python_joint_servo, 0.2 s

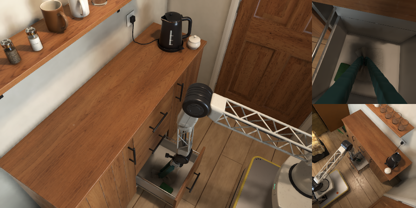R joints -13 70 114 6 -23 2, 856 173 30, 31 3 -95, 10 -100 0, 4. Torso joints 225. Camera 513 942 1822, 31 -57 -76, -86 -51 3
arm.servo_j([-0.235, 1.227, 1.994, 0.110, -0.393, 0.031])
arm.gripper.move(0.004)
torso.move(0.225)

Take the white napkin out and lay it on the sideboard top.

arm.servo_j([-0.235, 1.192, 2.018, 0.110, -0.383, 0.032])
arm.gripper.move(0.007)
